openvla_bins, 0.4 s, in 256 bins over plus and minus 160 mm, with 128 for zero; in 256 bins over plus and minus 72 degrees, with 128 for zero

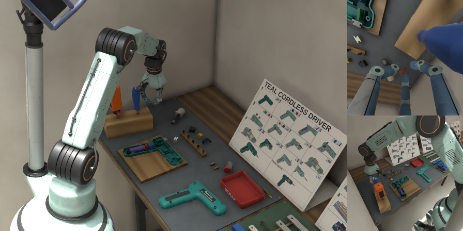R -79 -59 2019, -2 77 63, -42 -58 70, 17, tips 0 -14 146, 18 10 147, -12 8 147. Base. Camera 1263, 0 -80 -59

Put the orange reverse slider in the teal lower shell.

142 148 102 124 175 164 4 128 128 128 128 128 128 128 128 128 128 128 128
